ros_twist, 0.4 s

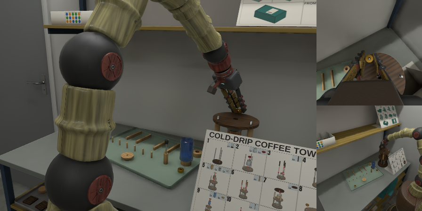R 643 -369 1117, 42 -42 -80, -69 -72 1, 27. Base. Camera -361 -225 1397, 94 17 -28, 19 -98 2

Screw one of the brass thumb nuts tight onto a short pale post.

twist: {linear: {x: 0.002, y: 0.001, z: 0.000}, angular: {x: 0.00, y: -0.02, z: -0.71}}
gripper: {position: 0.023}
cmd_vel: {linear: {x: 0.000, y: 0.000}, angular: {z: 0.000}}
